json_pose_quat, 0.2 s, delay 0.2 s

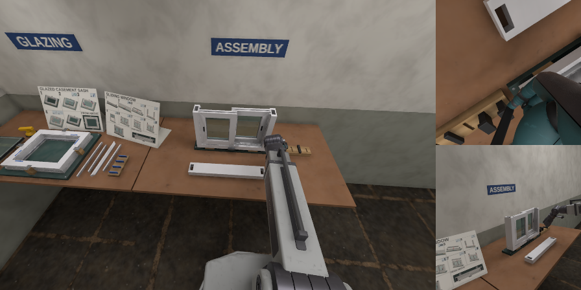R 688 -115 145, 52 -76 -39, 25 58 -78, 33, tips 15 9 122, 15 82 123, 7 32 70, -8 29 65, -17 31 57. Base. Head 5 48. Camera 32 178 873, 67 6 -74, 9 -100 0
{"arm": {"position": [0.688, -0.115, 0.145], "rotation": [0.303, -0.015, 0.834, -0.460], "gripper": 0.033, "thumb": [0.015, 0.009, 0.122], "index": [0.015, 0.082, 0.123], "middle": [0.007, 0.032, 0.070], "ring": [-0.008, 0.029, 0.065], "little": [-0.017, 0.031, 0.057]}, "base": [0.000, 0.000, 0.000], "head": [0.085, 0.838]}

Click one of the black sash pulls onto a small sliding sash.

{"arm": {"position": [0.689, -0.085, 0.157], "rotation": [0.345, -0.137, 0.776, -0.510], "gripper": 0.018, "thumb": [0.016, 0.035, 0.118], "index": [0.018, 0.054, 0.119], "middle": [0.007, 0.033, 0.070], "ring": [-0.009, 0.029, 0.063], "little": [-0.016, 0.031, 0.058]}}
